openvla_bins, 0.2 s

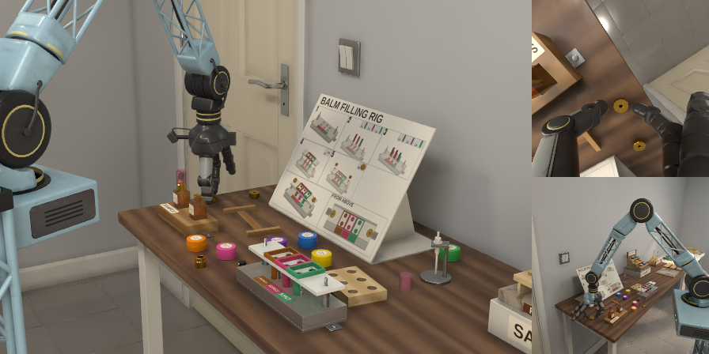R -135 33 1997, 1 94 35, 14 -34 93, 40, tips 0 -33 176, 30 117 163, 0 30 178, -30 123 159. Base. Camera 1452, 0 -96 -30

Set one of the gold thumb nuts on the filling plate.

129 132 129 128 128 128 65 128 129 128 128 130 127 128 127 128 128 128 128 128 128 128
